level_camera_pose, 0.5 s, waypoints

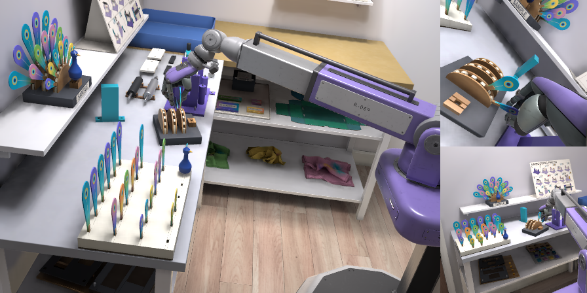R -73 662 1370, -1 100 7, -98 1 -22, 10, tips 15 35 122, 24 59 122, 6 60 123, -8 29 66, -18 31 57. Base. Camera 698, 5 51 86, 99 -11 0
R482665593499600507402501478010t500500500i500500500m500500500r500500500l500500500 B500500500

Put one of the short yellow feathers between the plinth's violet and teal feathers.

R483645587499600509402501479015t500497500i500504501m500503500r499502508l500500511
